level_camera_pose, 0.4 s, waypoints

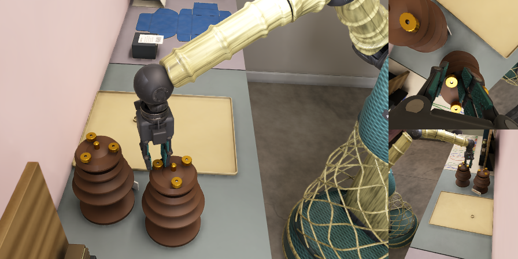R -65 701 632, 0 100 0, 95 0 30, 33. Base. Camera 1765, 3 69 73, 100 -5 0
R484675408500600500595500530033 B500500500

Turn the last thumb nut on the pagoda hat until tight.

R482675406500600500549500587033
